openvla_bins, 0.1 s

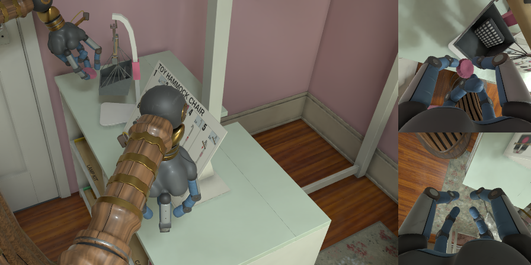R -78 171 942, -6 76 65, 99 -4 13, 43, tips 0 -31 178, 31 0 179, 0 31 179, -31 0 179. L -391 -219 1509, 35 68 65, 93 -34 -14, 0, tips 0 37 179, 32 -1 180, 0 26 113, -33 0 181. Base. Camera 1038, 5 -76 -65

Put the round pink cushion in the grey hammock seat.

128 128 128 128 128 128 55 128 128 128 128 128 128 128 128 128 128 128 128 133 130 131 128 128 128 0 128 128 128 128 128 128 128 128 128 128 128 128 128 128 128
